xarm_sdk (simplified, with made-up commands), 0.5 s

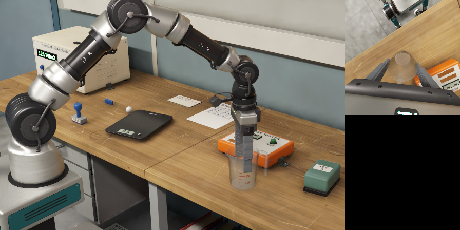R 511 -297 967, 0 0 -100, 63 78 0, 90. Camera -663 -1209 1747, 64 66 -39, 70 -71 -4
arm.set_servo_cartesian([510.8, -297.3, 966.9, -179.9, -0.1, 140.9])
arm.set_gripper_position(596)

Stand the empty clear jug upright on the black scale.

arm.set_servo_cartesian([526.1, -221.1, 1036.1, -179.9, 0.1, 134.7])
arm.set_gripper_position(563)
